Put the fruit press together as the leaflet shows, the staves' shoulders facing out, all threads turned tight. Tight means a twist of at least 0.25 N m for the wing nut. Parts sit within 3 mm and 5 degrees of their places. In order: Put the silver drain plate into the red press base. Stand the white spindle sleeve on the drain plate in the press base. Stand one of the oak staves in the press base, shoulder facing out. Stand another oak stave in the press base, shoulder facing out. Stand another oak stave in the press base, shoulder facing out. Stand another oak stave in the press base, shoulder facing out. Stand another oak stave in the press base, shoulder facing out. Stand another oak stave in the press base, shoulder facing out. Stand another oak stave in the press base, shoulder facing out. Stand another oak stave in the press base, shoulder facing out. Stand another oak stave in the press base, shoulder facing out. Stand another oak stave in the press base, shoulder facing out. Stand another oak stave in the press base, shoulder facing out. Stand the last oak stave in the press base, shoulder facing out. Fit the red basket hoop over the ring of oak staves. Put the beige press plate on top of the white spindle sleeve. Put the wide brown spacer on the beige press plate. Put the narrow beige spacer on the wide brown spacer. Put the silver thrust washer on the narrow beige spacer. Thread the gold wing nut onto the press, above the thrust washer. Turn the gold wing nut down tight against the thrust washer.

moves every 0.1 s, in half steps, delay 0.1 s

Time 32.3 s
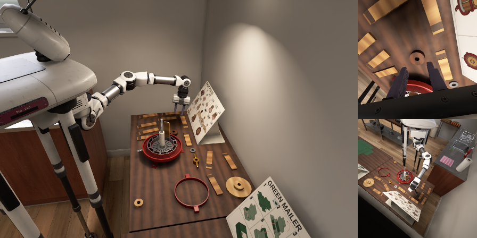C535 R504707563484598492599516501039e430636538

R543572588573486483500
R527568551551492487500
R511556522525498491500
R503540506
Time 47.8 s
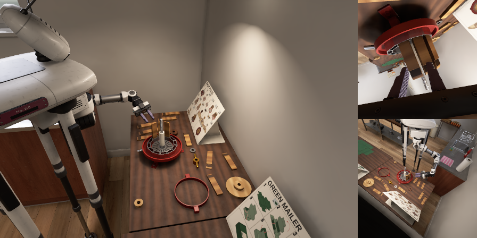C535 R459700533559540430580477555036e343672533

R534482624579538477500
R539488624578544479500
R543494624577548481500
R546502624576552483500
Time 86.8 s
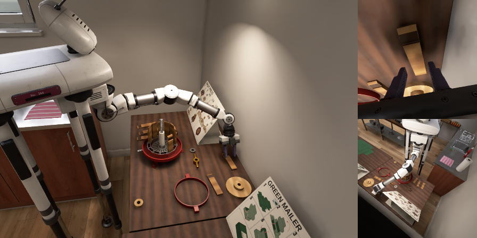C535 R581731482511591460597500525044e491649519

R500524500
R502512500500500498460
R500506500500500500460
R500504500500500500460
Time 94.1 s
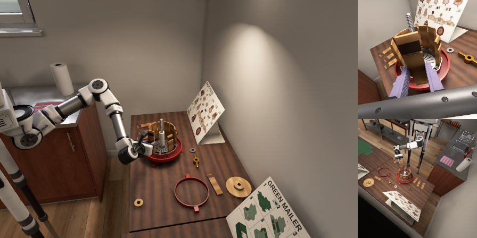C535 R468691467531542585594500466032e407624483

R519518553
R518516549
R511522533
R505524515
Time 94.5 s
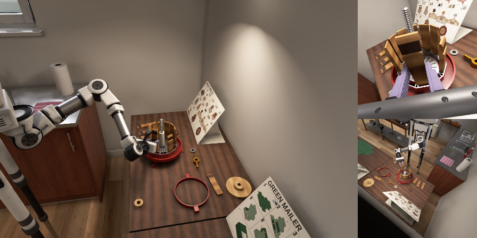C535 R471696477531542585594500466032e404626487

R501518504
hold
hold
hold
hold
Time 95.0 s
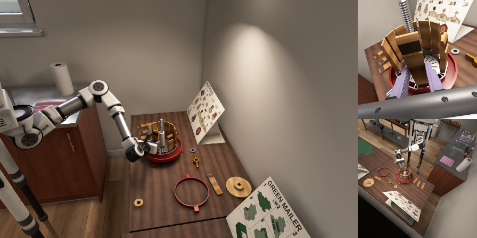C535 R472699478531542585594500466032e404628488

R500506500
R500514500
R502524500
R502528500
R500532500
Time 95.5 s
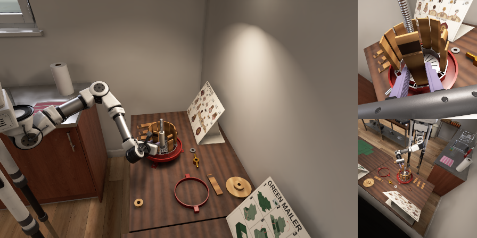C535 R472701478531542585594500466032e405630488

R500532500
R500528500
R500522500
R500512500
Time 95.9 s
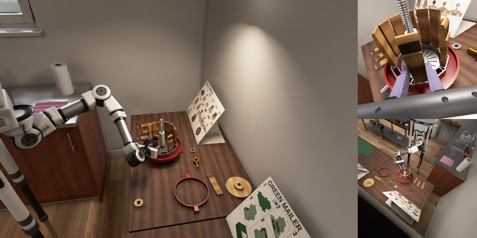C535 R472708479531542585594500466032e407634487

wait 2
R500500500500500500510
R500500500500500500504
R498500498
R493494484
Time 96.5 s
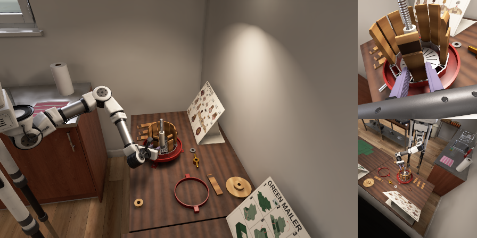C535 R472709479531542585594500466032e407635487

R490486471
R487478466e509484486
R485474468500500502500
R481470473498502508500
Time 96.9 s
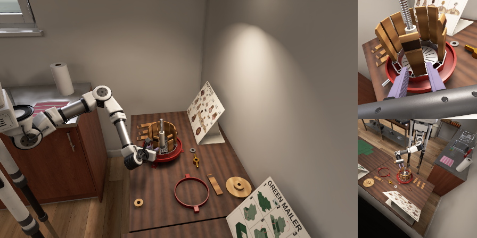C535 R470706473531542585594500466036e408634486

R473470482495502515500e490462500
R456472505487506532500e462444522
R440476530478510546508e430438548
R425486563467518556500e387442577
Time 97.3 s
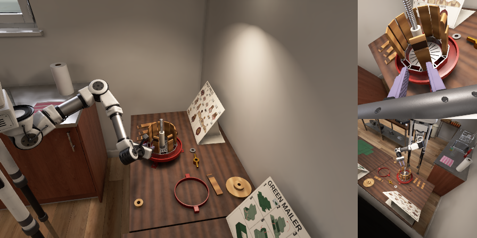C535 R463700471526552581592513462036e405626486

R421494587458526558500e349474602
R430504603454536551500e323500605
R445514611451542538500e325506580
R465526613454546523500e338518558
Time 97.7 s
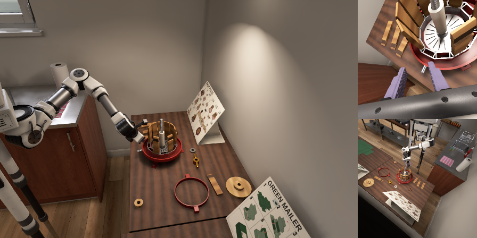C535 R448700489515580557573530438044e377619505

R483532615457548509500
R499542616464550496500
R512546615471550483500
R521552611484548470500
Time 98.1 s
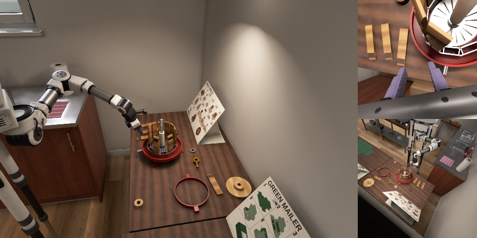C535 R445707513525593525546511412044e347626514

R526556604494544462500
R524562579502536464500
R519562553506524471500
R511554525506512483500
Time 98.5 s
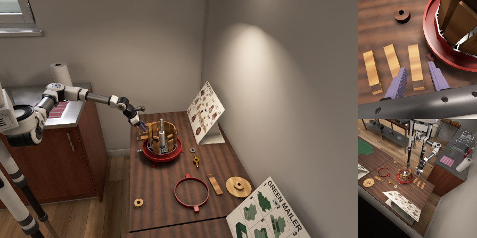C535 R449719532552585510521499402044e332646517

R505542507504504493500
R502522498
R501510496
hold
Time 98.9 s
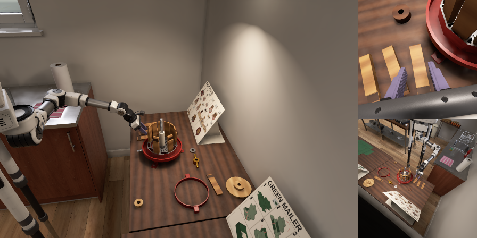C535 R450726534557582511518501402044e331654516

hold
R500520500
R500540500
R500550500
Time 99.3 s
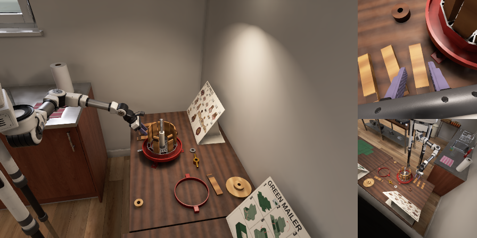C535 R450728534557582511518501402044e331655516

R500544500
R500530502
R500518500500500500460
R500508500500500500460
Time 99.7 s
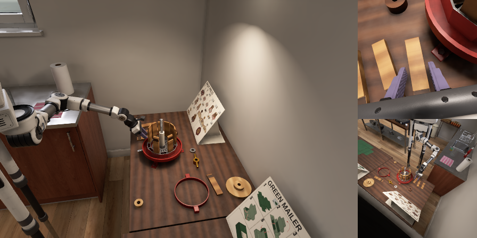C535 R450736534557582511518501402044e332660516

R500504500500500500460
hold
R500502500500500500466
hold
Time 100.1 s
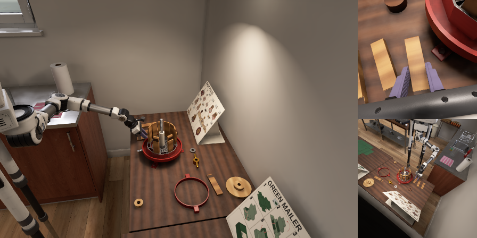C535 R450737534557582511517501402032e332661516

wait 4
R500476500
R498452500502502502500
R491430494505508507500
R482424480509516516500
R467422454517530533500
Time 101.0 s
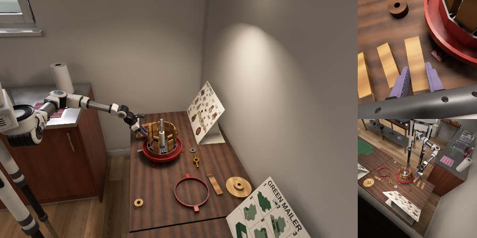C535 R450729533555583511515502401032e331655516

R455424425525544546500
R454432400529552554500
R463440379531556556500
R482450367531558554500
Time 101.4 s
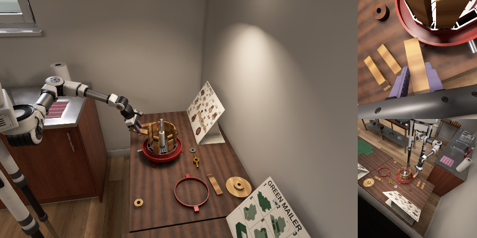C535 R441713521533593514487519403032e336633516

R497458366531556554500e618442475
R514462372534552550500e637486475
R530466373536550549500e660500461
R549470380537548547500e678490435
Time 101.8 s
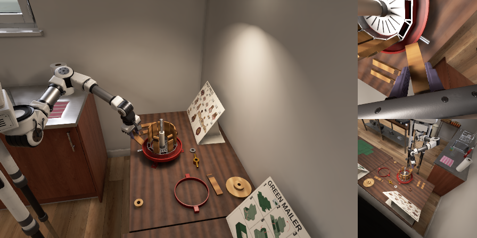C535 R440704495505596529443527422032e358620511

R566474387537546545500
R583476400536542543500
R599478411536540541500e658500367
R615478433537536537500e637510360
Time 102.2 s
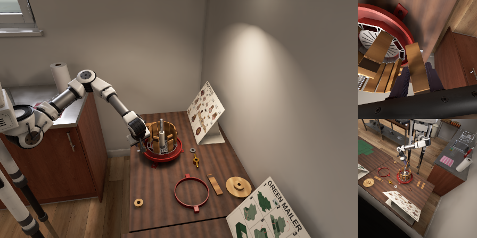C535 R453698472489584554415520452032e394618494

R622478455536534532500e611522367
R611482488529528527500
R593490516524522522500
R558498542515514514500
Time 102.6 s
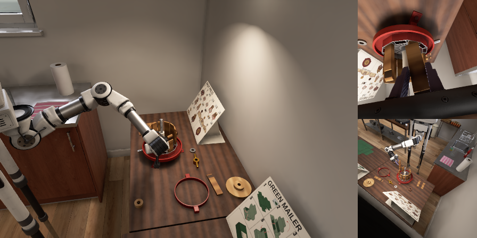C535 R476694462485565575403505476032e417622468

R527506553509508506500
R503512560503504503500
R495516558
R493524539
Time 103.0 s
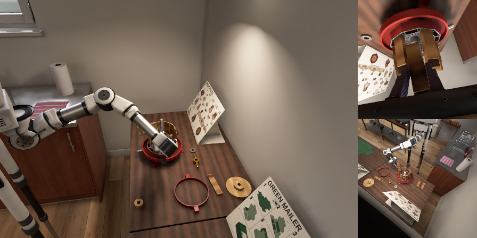C535 R484694472486557581402500483032e420625465

R496526520
R499518506
hold
hold
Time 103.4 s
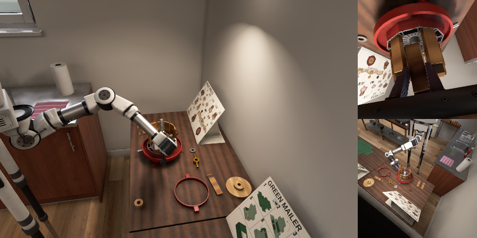C535 R483698477486557581401500483032e419627468

hold
R500508498
R500516498502500500500
R500526500
R500530500
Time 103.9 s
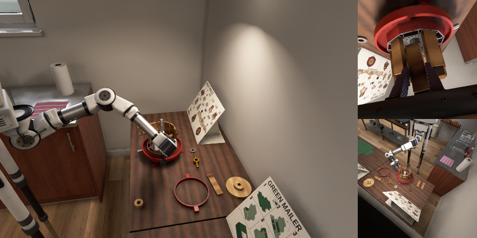C535 R483700477486557581401500483032e419628467

R500532500
R500534500
R500530500
R500522500
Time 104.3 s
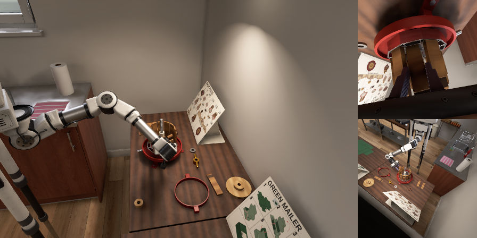C535 R483707477486557581401500483032e420632467

R500512498
hold
hold
hold
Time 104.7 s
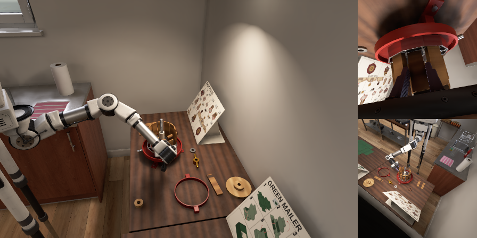C535 R483710477486557581401500483032e421634466

R500486500
R500470500
R500456500498500500500
R500452500494500499500
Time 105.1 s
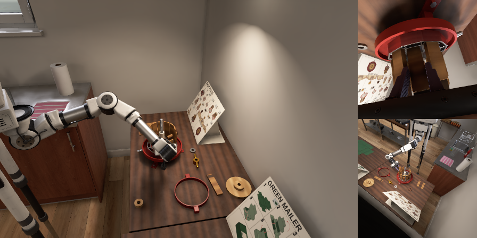C535 R483706477486557581401500483032e420632467

R500454500484500497500
R500464498477500495500
R500480498470500496500
R501494496468500495500
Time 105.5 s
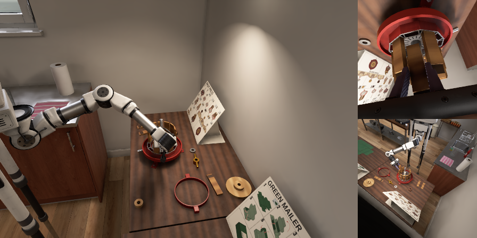C535 R483697477488567574401500483032e417625471

R500504498472500496500
R500506498480500496500
R500504498490500498500
R500502500496500499500
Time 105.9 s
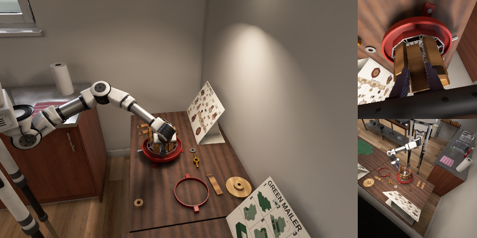C535 R483698476490579561401500483032e412624477

hold
R500500500
hold
R500504500499498504500
R500510500496496507500
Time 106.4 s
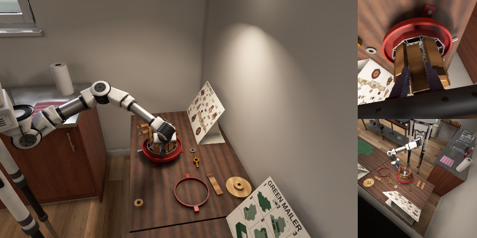C535 R483698476490579560401500483032e412624478

R500512500494494507500
R500508500497496505500
R498504500
hold
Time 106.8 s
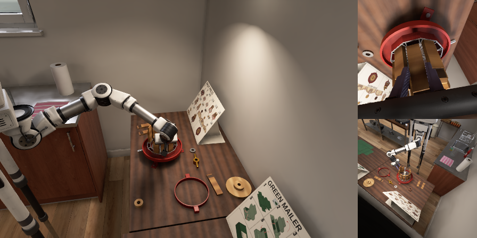C535 R483700476485580558402495480032e413626477

hold
hold
hold
R502506500
R502512502500498502500
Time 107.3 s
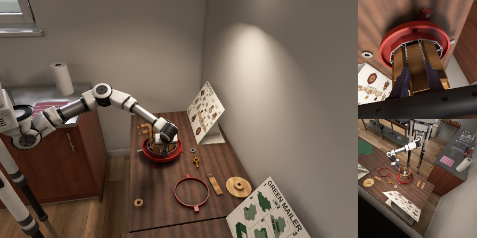C535 R483700476484580558402495480032e413627477

R500522502
R500526500
R500528500
R500528500
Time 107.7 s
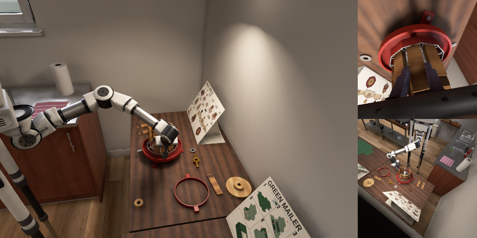C535 R483705476483580557402494479032e414629476

R500524500
R500518498
R500510500
R500504500
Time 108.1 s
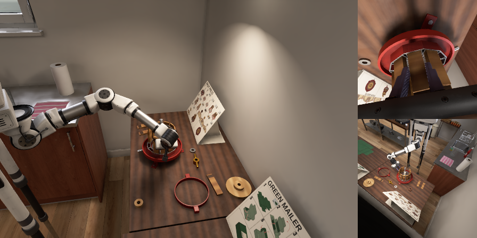C535 R483709476483580557402494479032e415632476

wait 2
R500500500500500500510
R500500500500500500504
R502496492
R505490477
R506482462
R508472453
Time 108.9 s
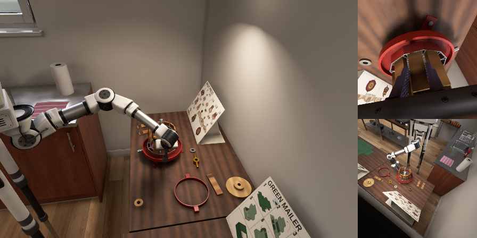C535 R483709476483580558402494479032e415632475

R506458446497500497500
R498456461495494495500
R484450472488486489508
R465438482480478481500
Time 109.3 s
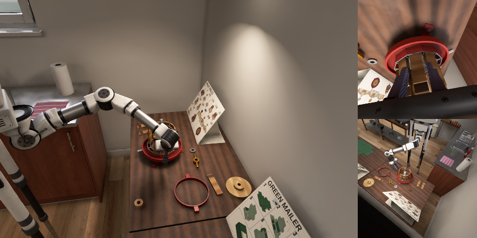C535 R484702466484581556402496478036e417628472

R444424504475472472500
R429422534472466467500
R423434563471460465500e366470614
R423450588469458463500e351502617
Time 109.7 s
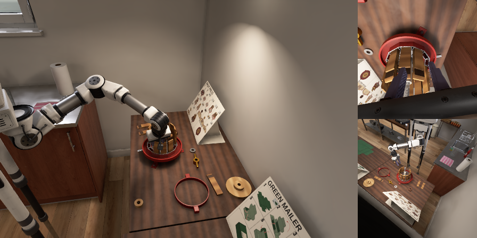C535 R474688467491591540408508461044e402617486

R428468603471458463500e344516603
R436480615473458463500
R445494619475458464500
R453506623476458462500
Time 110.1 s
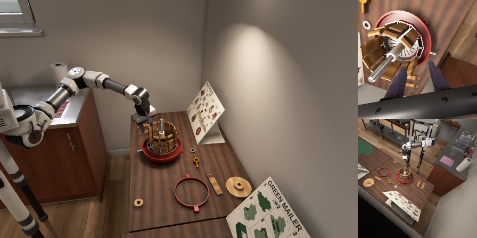C535 R459680486508598520428520434044e371619507

R460518626478458462500
R464524627480460463500
R470532627480460463500
R474542627482460461500
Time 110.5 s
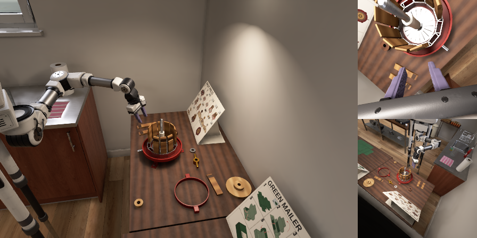C535 R451683512529595510457523413044e344629515

R478550626484460462500
R481556623484460462500
R486564620486460462500
R491572617486460462500
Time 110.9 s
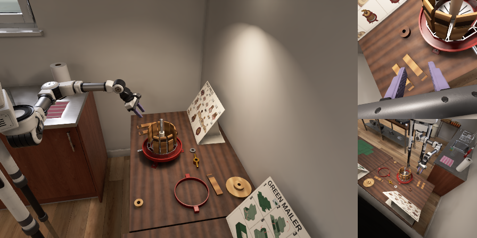C535 R446693538552585510489518402044e327646516

R494580611488462462500
R498588602490462461500
R502588584493466466500
R504584558494474472500
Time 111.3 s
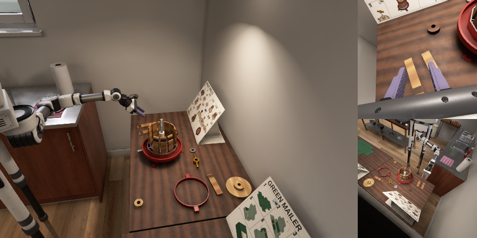C535 R444708561569570519520508402044e321666513

R505570534496482481500
R503554513
R503534503
hold
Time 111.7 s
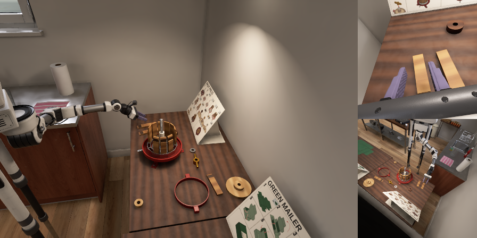C535 R444723569575560527534500406044e322679509

hold
hold
hold
R500520500
